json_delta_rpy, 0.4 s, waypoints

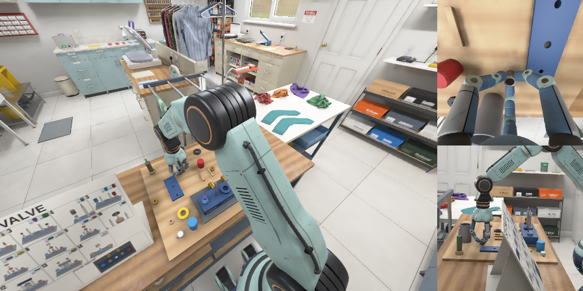R 515 89 39, -1 0 -100, 50 86 -1, 16, tips 0 -16 146, 14 8 146, -14 8 146. Base. Camera 43 165 634, 60 -39 -69, -55 -84 0

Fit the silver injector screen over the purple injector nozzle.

{"arm": {"position": {"x": -2.8, "y": -0.6, "z": 4.0}, "grip": 0.00, "thumb": {"thumb_x": 0.0, "thumb_y": 13.6, "thumb_z": -7.3}, "index": {"index_x": -16.6, "index_y": -9.8, "index_z": -10.2}, "middle": {"middle_x": 18.1, "middle_y": -9.1, "middle_z": -11.1}}, "base": {"forward": -0.1, "left": 0.2, "turn_left": 0.0}}
